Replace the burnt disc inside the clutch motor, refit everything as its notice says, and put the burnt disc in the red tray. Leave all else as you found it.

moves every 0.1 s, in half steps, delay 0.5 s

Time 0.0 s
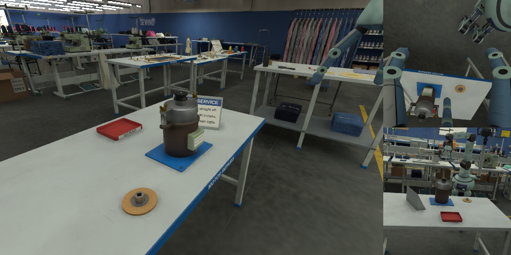C526 R583518344500600499419500441142t500418647i571541647m429541647e571450259

hold
R500494500
R500482500e503482499
R500466500e503464499
R500454500e503456499
R500448500e503458499
R500450500e503460499
R499456502e502460501
R499460502e502460501
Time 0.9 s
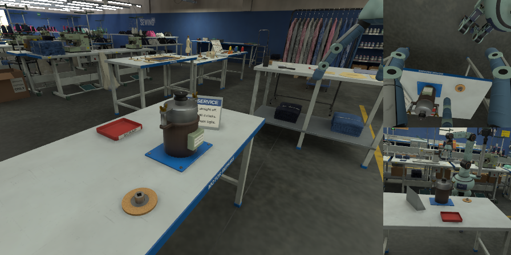C526 R583516344500600499419500441142t500418647i571541647m429541647e571449259

R500468500e503458499
R500484500e502468501
R500498500
hold
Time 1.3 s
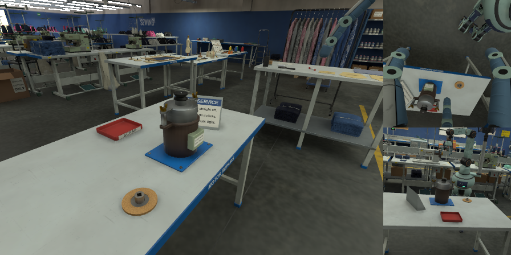C526 R583504344500600499419500441142t500418647i571541647m429541647e571439259

hold
hold
hold
B501499501
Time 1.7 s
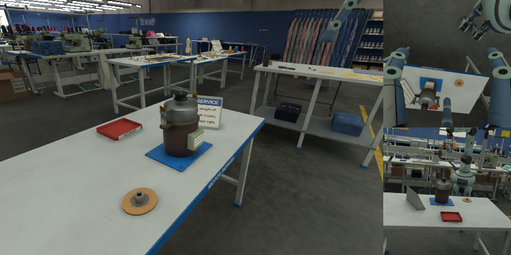C526 R583498344500600499419500441142t500418647i571541647m429541647e572431259

B503497503
B506493505
B510490508
B513487510
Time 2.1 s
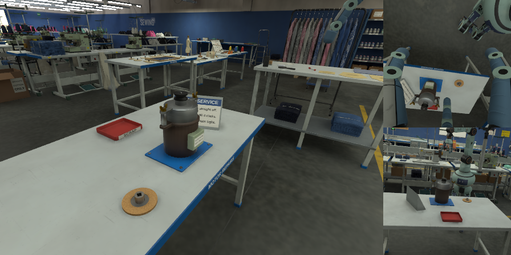C526 R583499344500600499419500441142t500418647i571541647m429541647e572431259

B515485512
B517482515
B520479517
B523476519
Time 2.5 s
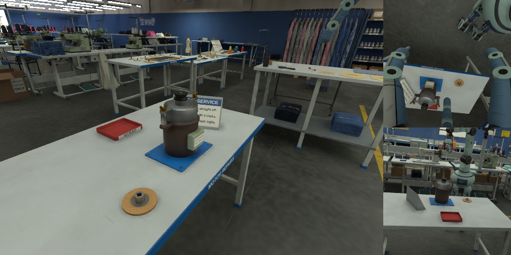C526 R583498346501600499420500440142t500418647i571541647m429541647e572431260

B526474521
B528472523
B529471525
B532469526
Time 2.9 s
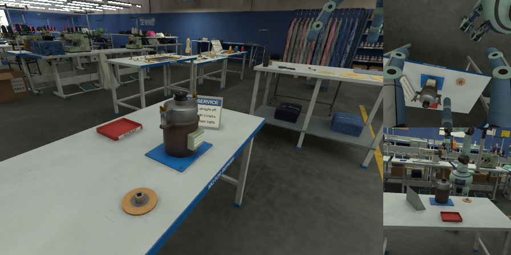C526 R581498357501600499422500437142t500418647i571541647m429541647e574431269

B533467527
B534465529
B536464530
B537464530
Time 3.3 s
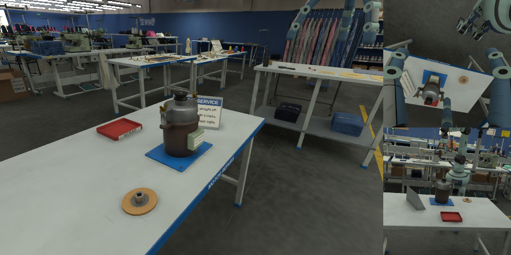C526 R577498373501600499427500432142t500418647i571541647m429541647e575431285

B538463531
B538463531
B538462531
B537462531
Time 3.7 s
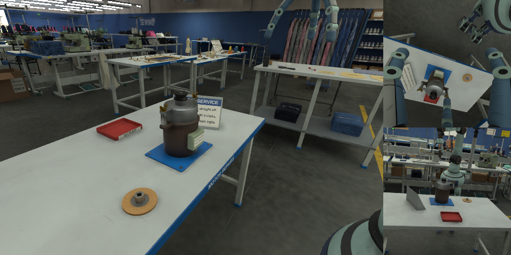C526 R570498394501600499433500426142t500418647i571541647m429541647e576431305

B537463531
B538463531
B537464530
B535465529
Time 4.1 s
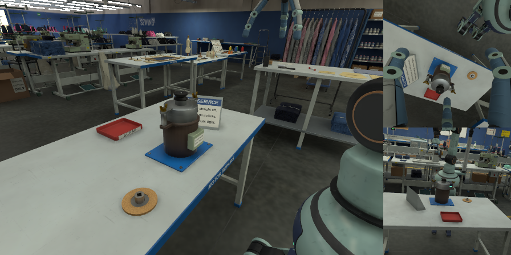C526 R560498416501600499440500420142t500418647i571541647m429541647e574431328

B534466528
B533467527
B531468526
B529470524
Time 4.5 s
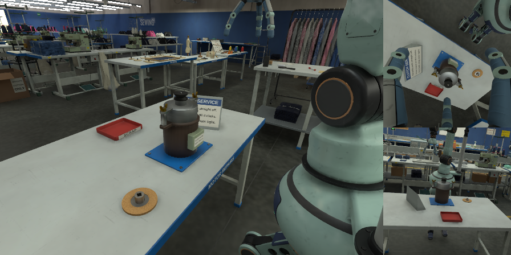C526 R548498436501600500448500415142t500418647i571541647m429541647e571431350

B527473523
B525475521
B522477519
B520480517
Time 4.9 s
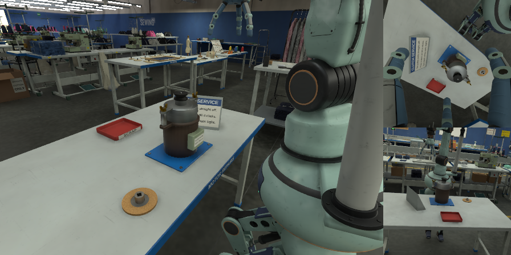C526 R536498454501600500455500411142t500418647i571541647m429541647e566431371

B517483514
B515485512
B512488510
B508491507
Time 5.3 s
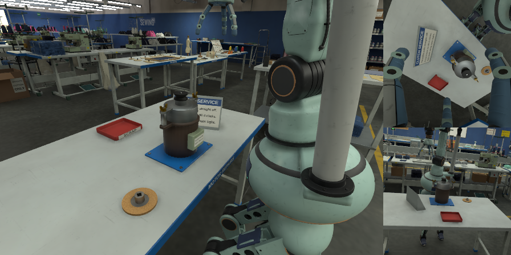C526 R526499466501600500461500408142t500418647i571541647m429541647e561431387

B505494504
hold
hold
hold
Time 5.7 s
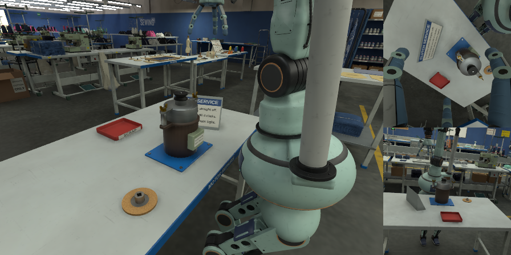C526 R518498475501600500465500406142t500418647i571541647m429541647e556431397

hold
hold
hold
hold
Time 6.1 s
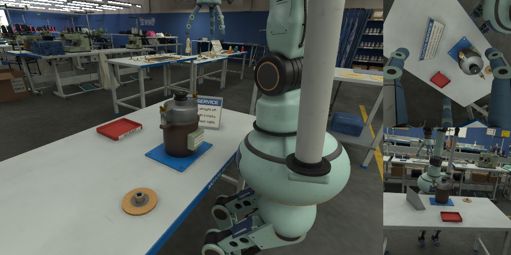C526 R516498477501600500466500406142t500418647i571541647m429541647e555431400

R485514476500506500500t500502500i498499500m502499500
R469528449501514503500t500512500i490494500m510494500
R458538432501520503500i490494500m510494500
R452542426500522500500t500510499i491495499m509495499
R451546425498524499500t500507499i491495499m509495499
R451548425499526502500t500506500i490495500m510495500
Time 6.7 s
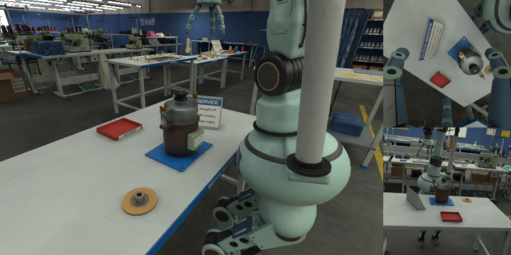C526 R516498477501600500466500406142t500418647i571541647m429541647e555431400

R452550426499528502500t500505500i489494500m511494500
R455554426497528501500t500506500i495497500m505497500
R458562432497526501500t500507500i496497500m504497500
R461566439499524502500t500508500
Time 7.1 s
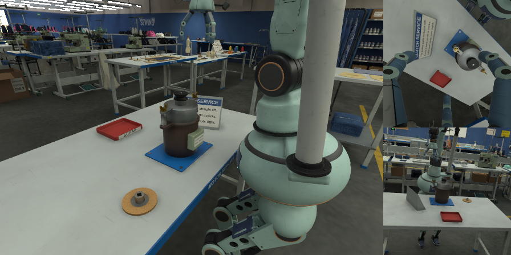C526 R508506464501600501454501411123t500430647i560535647m440535647e560431396

R470564454499520502500t500506501i486492499m514492499
R482558472498514503500t500501500i499500500m501500500
R492538487499508502500t500502500i496498500m504498500
Rt500501499i506503500m494503500
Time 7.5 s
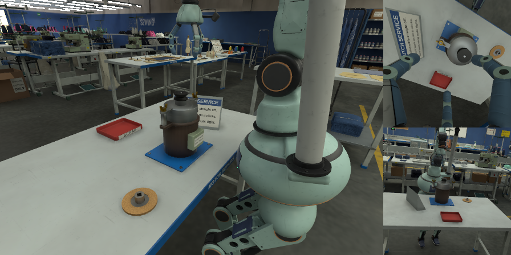C526 R497517448501600501437501422101t500438646i549528647m451528647e563430398

Rt500501500
hold
R500504500
R503526495499500502500
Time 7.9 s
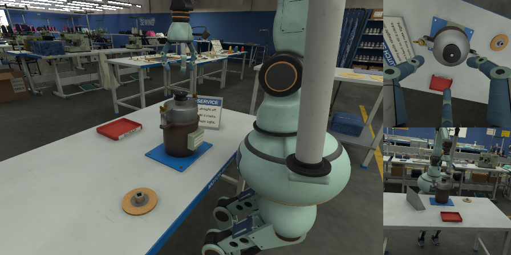C526 R491531438500600500426501433084t500445647i541524646m459524646e560431402

R507550490
R508564488
R508566488t500506500i494497500m506497500
R505564492t500512500i489494500m511494500
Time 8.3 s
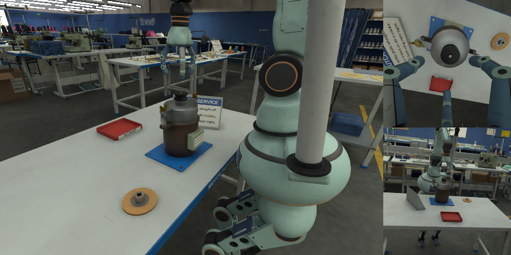C526 R490533437500600500425500433091t500446647i546526646m454526646e559431402

R502554497t500512500i489494500m511494500
R500532500t500512500i489494500m511494500
Rt500512500i490494500m510494500
Rt500512500i490494500m510494500
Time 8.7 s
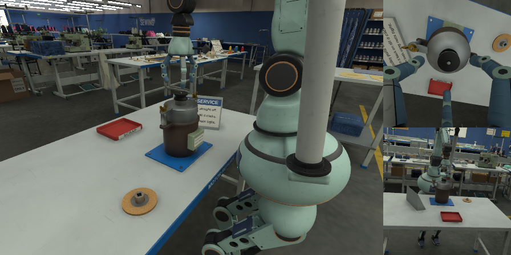C526 R491542436500600500425500433092t500446647i547527646m453527646e556431404

Rt500506500i496498500m504498500
Rt500501500i501500500
Rt500515494i483490493m517490493
Rt500529487i466480481m534480481
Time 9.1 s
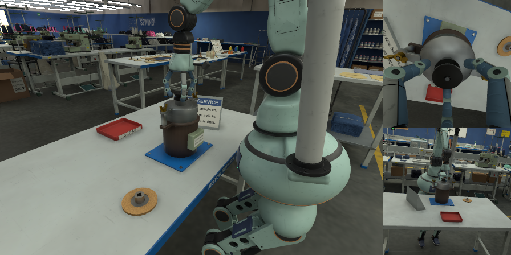C526 R492553435500600500425500433066t500459647i536521646m464521646e550432407

Rt500538479i456475468m543475468
Ri457476469
Rm542476469
Rt500536480
hold
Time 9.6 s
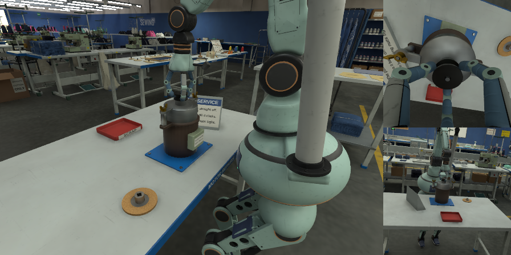C526 R492553435500600500425500433048t500469646i528516646m472516646e550432407

R500496500
R500488500
R500474500
R501458498
R498454496
R488452482
R476454463
R461468439498500499500
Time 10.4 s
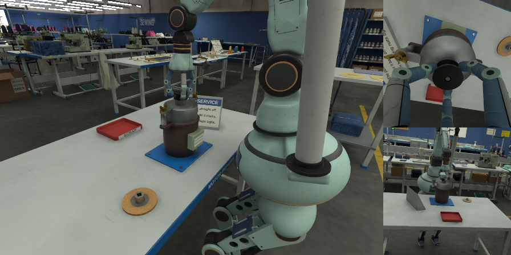C526 R492552435500600500425500433046t500471646i528516646m473516646e550432406

R448488419
R443506411
R443518408
R443526408
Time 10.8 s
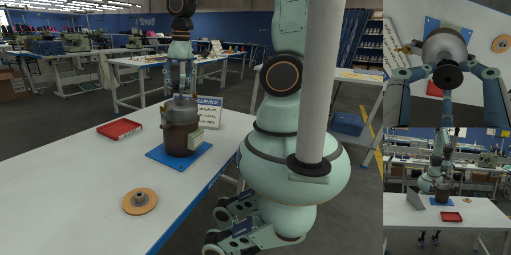C526 R490542432499600500425500433046t500471646i528516646m473516646e556431404

R443534411
R446540415
R447546416
R448552419
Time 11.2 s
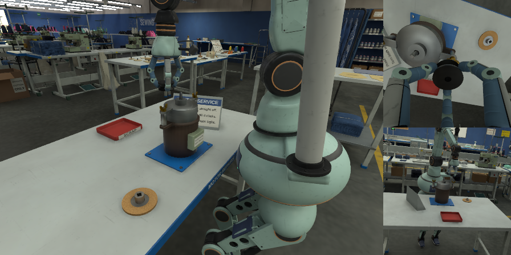C526 R479540415500600500425500433046t500471646i528516646m473516646e554431405

R451556421
R452560424
R452566426
R454570427
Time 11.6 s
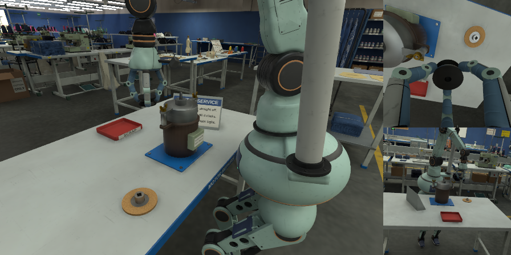C526 R467548396500600501425501433046t500471646i528516646m473516646e539435404

R456574431
R459578435
R461582439
R463588443
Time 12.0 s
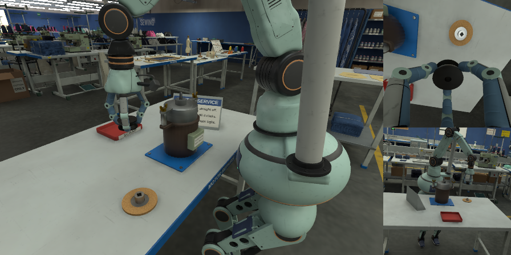C526 R456560379500600501425500433046t500471646i528516646m473516646e523441398

R466590449
R472596458
R478598467t500534481i457476469
R487590480
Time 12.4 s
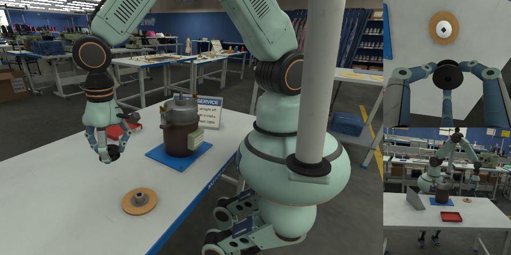C526 R446576364500600500425500433046t500471646i527516646m473516646e507453389

R494574491
R498552499
R501532503
R501514503
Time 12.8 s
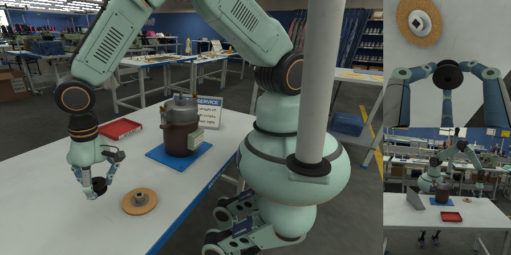C526 R439596353500600500425500433046t500471645i527516646m473516646e494468380

hold
hold
hold
R500496500t500519493i475486489m525486489
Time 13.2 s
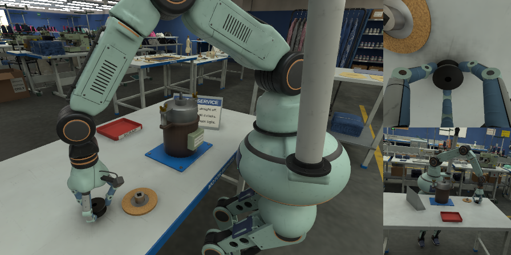C526 R438610351500600500425500433046t500471645i527516646m473516646e488480376

R500494500t500499500i499500500m501500500
Rt500498500i502501500m498501500
Rt500496500i503502500m497502500
R500498500t500490500i508504500m492504500
R500496500t500496500i502501500m498501500
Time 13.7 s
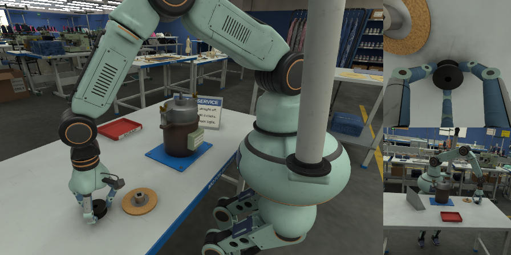C526 R438611352500600500425500433046t500471645i527516646m472516646e487481376

Rt500491500i507504500m493504500
hold
Rt500494501
hold
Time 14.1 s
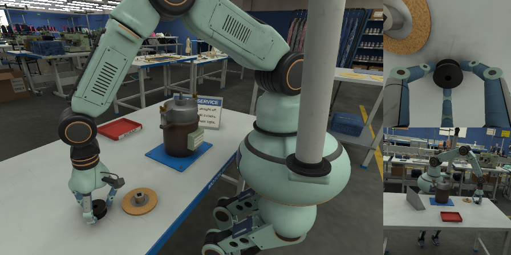C526 R438611352500600500425500433052t500468646i530518646m470518646e487481376

hold
hold
hold
R500466500t500503500i497498500m503498500
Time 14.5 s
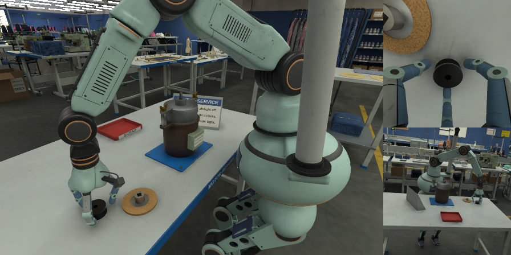C526 R438610352500600500425500433070t500457646i537522646m463522646e487480376

R502430504t500509498i490494498m510494498
R513414520t500504499i495497499m505497499
R525414538t500498500i502501500m498501500
R531416551i505503501m495503501
R537418557
R540422564i502501501
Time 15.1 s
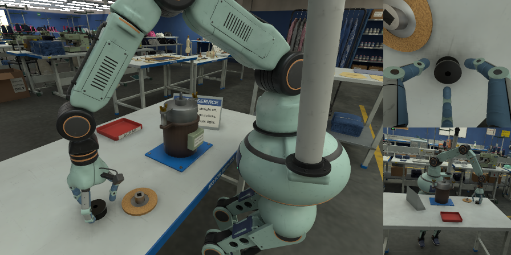C526 R438605352499600500425499433070t500457647i537522646m463522646e488478377

R540426564
R540428567
R544428569
R544430569
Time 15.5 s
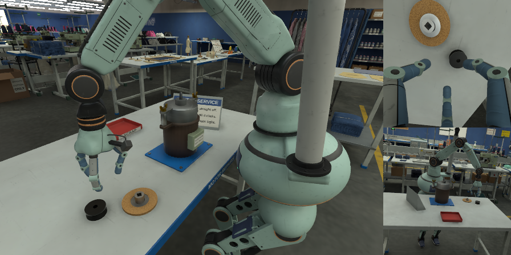C526 R444586360499600500425499433068t500457646i536521646m464521646e498463383

R544432572
R544436572
R545438574
R546440575
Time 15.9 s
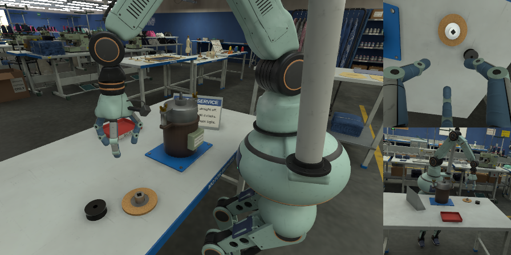C526 R453570375499600499425499433070t500457646i537522647m463521646e511449393

R548446576
R546458575
R541476569
R530506550
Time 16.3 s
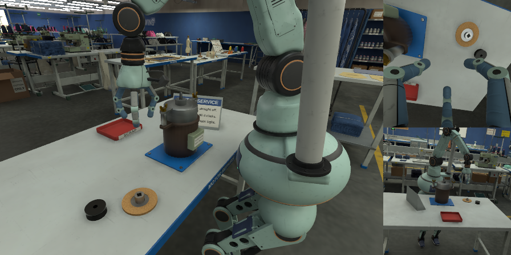C526 R463555390499600499425499433070t500457646i537522647m463521646e528439401

R518528531
R507524514
hold
hold
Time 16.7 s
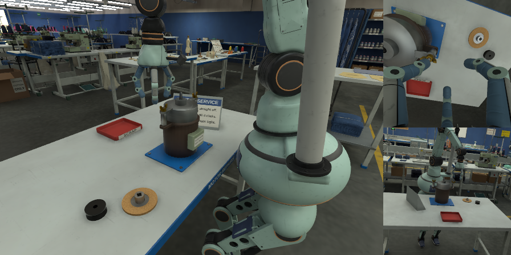C526 R474545406499600499425499433070t500457646i537522647m463521646e544433405

hold
R476508489
R454514480
R444518476
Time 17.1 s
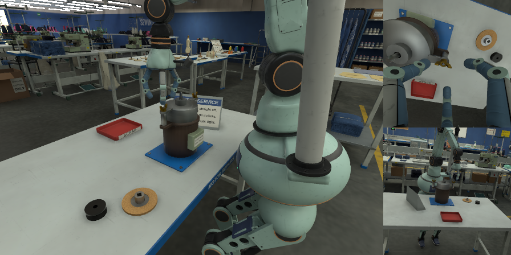C526 R477548412500600499425499433070t500457646i537522647m463521646e546433406

R451522480
R470532488
R490538493
R500524488
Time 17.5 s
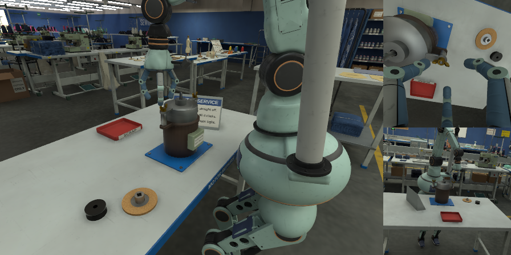C526 R474549411500600500425500433070t500457646i537522647m463521646e544433406

R503508481
R509500479
R515500481
R521500485t500501500
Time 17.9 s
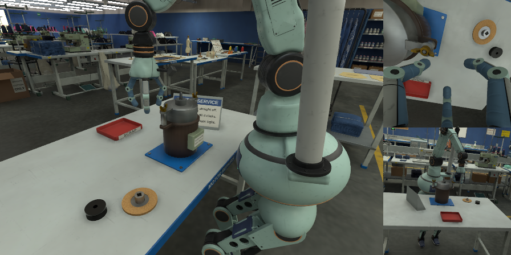C526 R465555407500600500425500433070t500457646i537522647m463521646e533437406

R525500490
R537500505
R545500522501502498500
R527500543t500496501
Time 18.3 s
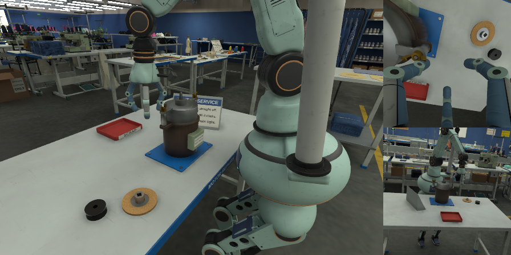C526 R466557404500600500426500433070t500456646i537522647m463521646e531437405

R497500553
R464500537t500495501
R447500511
R455500478
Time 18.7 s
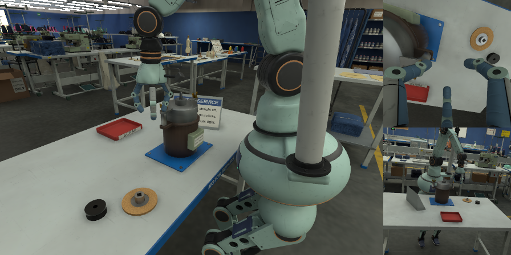C526 R472557403500600500425500433068t500460646i537522647m463521646e535436405

R473500454
R507498449t500504500
R539500458t500506499
R556500486t500503499
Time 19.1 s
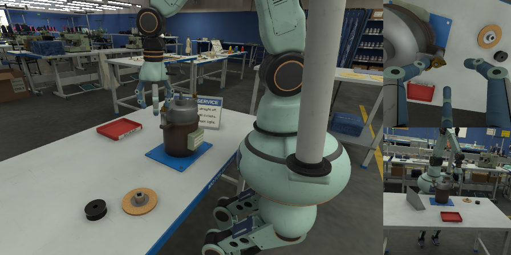C526 R470557411500600500425500434071t500455647i537522647m463521646e535436407

R552500522t500501499
R524500547
R492500552t500497501
R464500534500500500500t500496501
